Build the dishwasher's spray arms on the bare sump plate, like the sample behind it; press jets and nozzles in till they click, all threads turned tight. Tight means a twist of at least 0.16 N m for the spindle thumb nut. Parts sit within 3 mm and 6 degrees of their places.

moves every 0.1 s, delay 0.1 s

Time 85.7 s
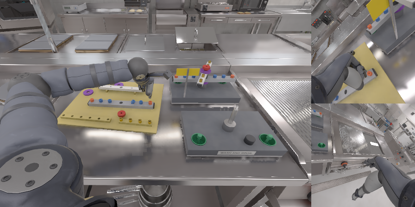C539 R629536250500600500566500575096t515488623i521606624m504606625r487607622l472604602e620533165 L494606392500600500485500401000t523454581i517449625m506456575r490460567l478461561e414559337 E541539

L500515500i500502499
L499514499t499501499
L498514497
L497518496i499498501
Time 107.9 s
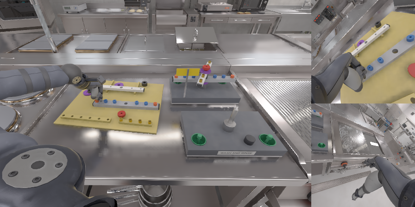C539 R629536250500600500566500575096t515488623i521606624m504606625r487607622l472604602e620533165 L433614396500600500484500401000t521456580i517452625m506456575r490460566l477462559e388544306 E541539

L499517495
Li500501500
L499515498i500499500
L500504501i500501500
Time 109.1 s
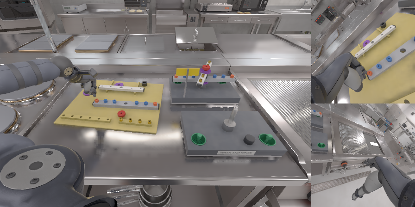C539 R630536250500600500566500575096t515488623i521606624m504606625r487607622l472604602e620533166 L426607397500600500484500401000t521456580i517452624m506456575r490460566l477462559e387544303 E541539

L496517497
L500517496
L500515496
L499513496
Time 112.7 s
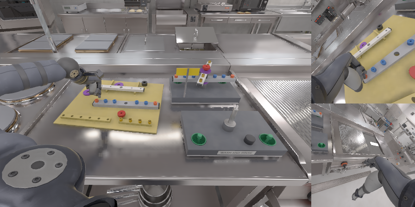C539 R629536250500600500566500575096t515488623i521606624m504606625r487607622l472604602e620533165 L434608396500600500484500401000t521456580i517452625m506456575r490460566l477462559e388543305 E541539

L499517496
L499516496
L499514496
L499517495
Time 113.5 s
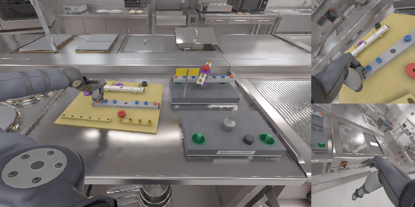C539 R629536250500600500566500575096t515488623i521606624m504606625r487607622l472604602e620533166 L434614396501600503485503401000t521456580i517452625m506456575r490460566l477462559e388544306 E541539

L501484505
L503480502
L513484498
L524491497
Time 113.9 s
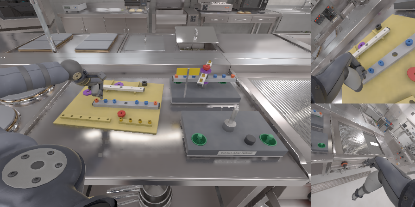C539 R630536250500600500566500575096t515488623i521606624m504606625r487607622l472604602e620533166 L436607396500600500485500401000t521456580i517453624m506456575r490460566l477462559e388544306 E541539

L526501499
L521509500
L511515498
L502517496
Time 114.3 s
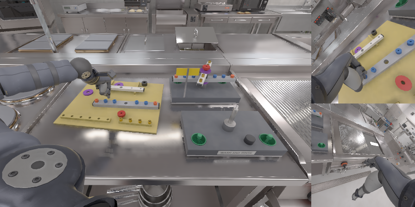C539 R629536250500600500566500575096t515488623i521606624m504606625r487607622l472604602e620533165 L446609395500600500484500401000t521456580i517453624m506456575r490460566l477462559e390546310 E541539

L499517496
L498516496
L498514497
L498516496
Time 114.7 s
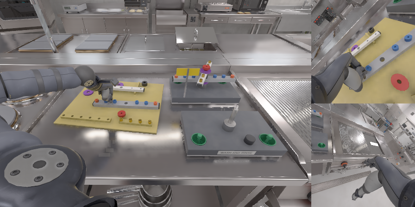C539 R629536250500600500566500575096t515488623i521606624m504606625r487607622l472604602e620533166 L446614395501600502484502401000t521456580i517454624m506456575r490460566l477462559e390545311 E541539

L498517497i500498501
L499515498i500497501
L500504501
L501492503e500504501
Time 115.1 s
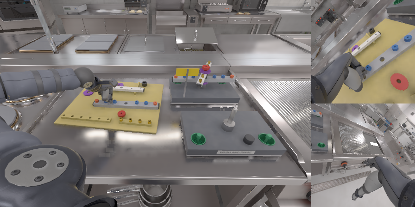C539 R629536250500600500566500575096t515488623i521606624m504606625r487607622l472604602e620533166 L445614395501600503485503401000t521456580i517453624m506456575r490460566l477462559e390545311 E541539

L502484505i500499500e500504501
L504480502i500501500e501502502
L518483498
L534489497i500501500
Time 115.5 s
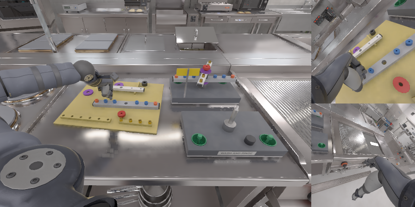C539 R629536250500600500566500575096t515488623i521606624m504606625r487607622l472604602e620533165 L447609395500600500485500401000t521456580i517451625m506456575r490460566l477462559e390547310 E541539

L545497498
L550502498
L543506497
L532509496
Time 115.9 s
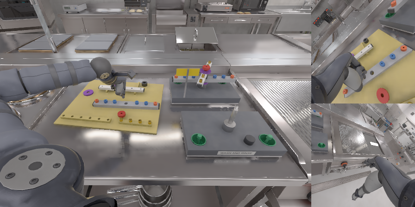C539 R629536250500600500566500575096t515488623i521606624m504606625r487607622l472604602e620533165 L465606394500600500484500401000t521456580i517452625m506456575r490460566l477462559e397551320 E541539

L516513497
L503517497
L497518497
L497517497
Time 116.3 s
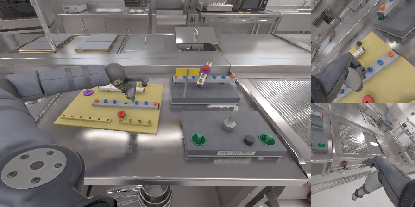C539 R629536250500600500566500575096t515488623i521606624m504606625r487607622l472604602e620533165 L473613393500600500484500401000t521456580i517452625m506456575r490460566l477462559e401553325 E541539

L498514497
L498517496
L498518497
L498516498
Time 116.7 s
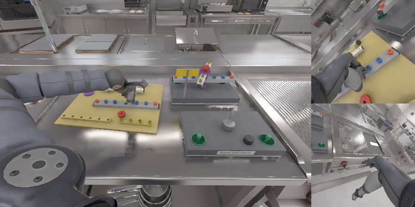C539 R629536250500600500566500575096t515488623i521606624m504606625r487607622l472604602e620533166 L473614394501600503485503401000t521456580i517452625m506456575r490460566l477462559e400553326 E541539

L500505500
L501492502i499499500
L502483504
L501480502i500499500
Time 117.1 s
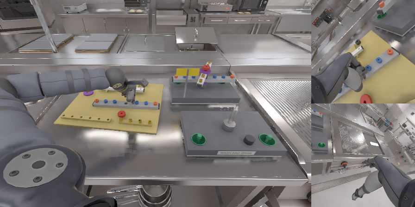C539 R630536250500600500566500575096t515488623i521606624m504606625r487607622l472604602e620533165 L473613393500600500485500401000t521456580i517453624m506456575r490460566l477462559e401553325 E541539

L500488499i500498501
Li500498501
hold
L500500501
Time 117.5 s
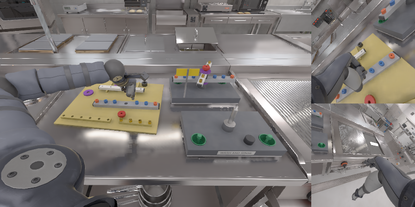C539 R630536250500600500566500575096t515488623i521606624m504606625r487607622l472604602e620533166 L473607393500600500484500401000t521456580i518453624m506456575r490460566l477462559e401553326 E541539

L501499500
L506497499
L510496499
L510501500
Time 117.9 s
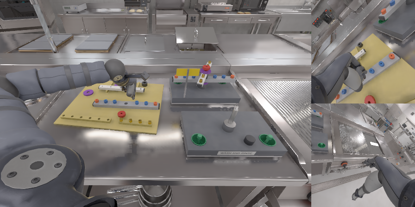C539 R630536250500600500566500575096t515488623i521606624m504606625r487607622l472604602e620533165 L474607393500600500485500401000t521456580i518452625m506456575r490460566l477462559e401553326 E541539

L507509501
L503514500
L500515498
L498514497
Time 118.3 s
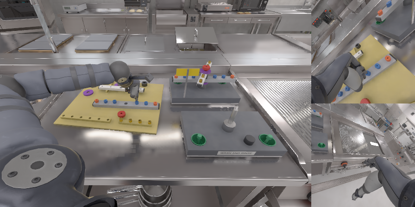C539 R629536250500600500566500575096t515488623i521606624m504606625r487607622l472604602e620533165 L478610393500600500484501401000t521456580i518453624m506456575r490460566l477462559e403555328 E541539

L497517496
L497520496
L497522496i499500500
L497523497496500502500
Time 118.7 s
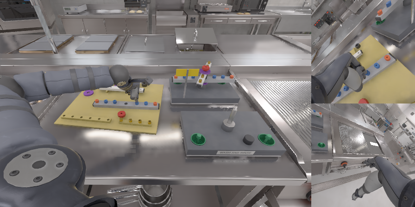C539 R629536250500600500566500575096t515488623i521606624m504606625r487607622l472604602e620533166 L477611394502600503485503401000t521456580i517452625m506456575r490460566l477462559e402554329 E541539

L497521497
L498513498
L499503500
L500496502
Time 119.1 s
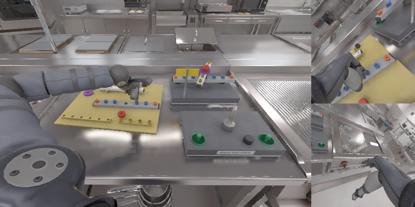C539 R629537250500600500566500575096t515488623i521606624m504606625r487607622l472604602e620533166 L477611394501600502485502401000t521456580i517451625m506456575r490460566l477462559e403555329 E541539

L500490501499500501500
L500489499
L500495499
hold
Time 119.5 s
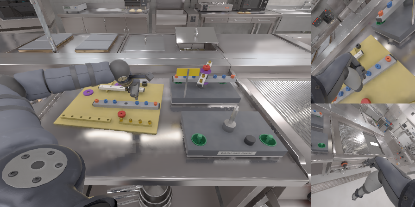C539 R630536250500600500566500575096t515488623i521606624m504606625r487607622l472604602e620533165 L478608393500600500485500401000t521456580i517452625m506456575r490460566l477462559e403554328 E541539

hold
hold
hold
L483496500
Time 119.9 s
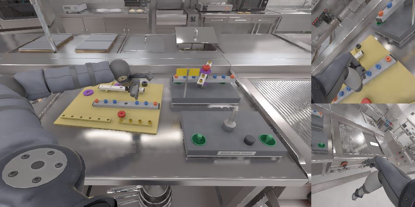C539 R629536250500600500566500575096t515488623i521606624m504606625r487607622l472604602e620533165 L478608393500600500485500401000t521456580i517452625m506456575r490460566l477462559e404554328 E541539

L464493502
L452496502e476488472
L450501503
L457505503
